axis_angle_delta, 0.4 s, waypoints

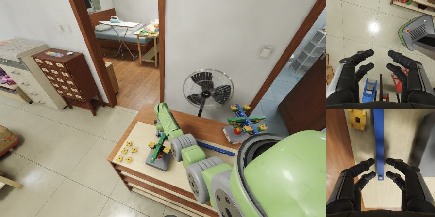R 612 -262 870, -1 0 -100, -73 68 0, 26, tips 18 -21 147, 18 21 147, -18 21 147, -18 -20 147. L 328 498 1045, 0 0 -100, -55 -84 0, 31, tips 18 24 146, 18 -23 146, -18 -24 147, -18 24 146. Base. Head -25 45. Camera 108 -34 1680, 64 -30 -70, -42 -91 0

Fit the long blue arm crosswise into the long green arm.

right position: 0.0 -0.1 -1.5; rotation: -0.26 -0.97 -0.03 0.1; gripper: 2.6; thumb: 0.0 0.0 0.0; index: 0.0 0.0 0.0; middle: 0.0 0.0 0.0; ring: 0.0 0.0 0.0
left gripper: 3.2; thumb: 0.0 0.0 0.0; index: 0.0 0.0 0.0; middle: 0.0 0.0 0.0; ring: 0.0 0.0 0.0
base: 0.0 0.0 0.0
head: 0.1 0.0
